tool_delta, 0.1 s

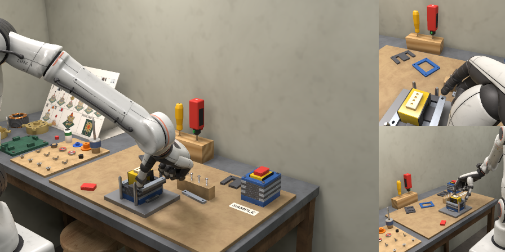R -114 591 1246, -38 86 34, 66 -1 75, 53, tips 21 15 177, 21 117 178, 9 62 106, -14 57 94, -30 55 85. Base. Camera 1496, -1 33 94, 100 2 0

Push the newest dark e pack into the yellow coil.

R487499495501488499495t500504500i500496500m500500500l500500500 B500500500
